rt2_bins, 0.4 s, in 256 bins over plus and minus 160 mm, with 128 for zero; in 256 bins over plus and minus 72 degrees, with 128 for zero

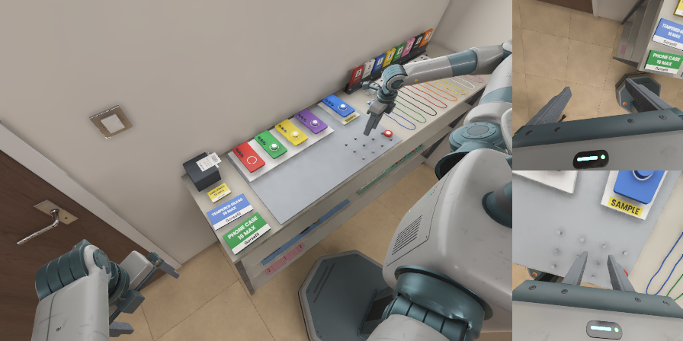R 345 -515 62, 0 1 -100, -18 -98 -1, 48. L 541 480 253, 0 0 -100, 0 -100 0, 128. Base. Camera 270 375 866, 38 -43 -82, -81 -59 -6

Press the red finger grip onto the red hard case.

0 88 89 119 127 128 135 160 128 128 128 128 128 128 0 128 128 128
